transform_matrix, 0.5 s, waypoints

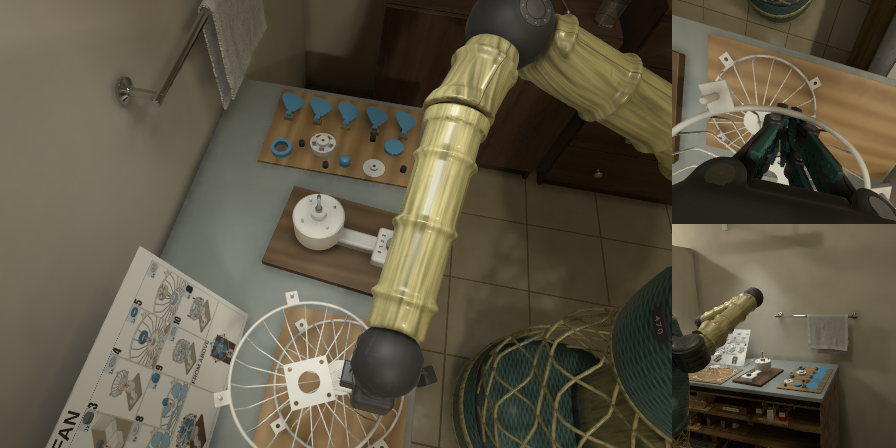R 660 173 161, 0 1 -100, 7 100 1, 3. Base. Camera 721 311 939, 5 -50 -86, -99 -16 4
matrix: -0.997 0.072 0.004 0.660 0.072 0.997 0.008 0.173 -0.003 0.008 -1.000 0.161; gripper: 0.003
base: 0.000 0.000 0.000

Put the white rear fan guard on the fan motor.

matrix: -0.926 0.377 0.003 0.699 0.377 0.926 0.000 -0.011 -0.003 0.001 -1.000 0.220; gripper: 0.000
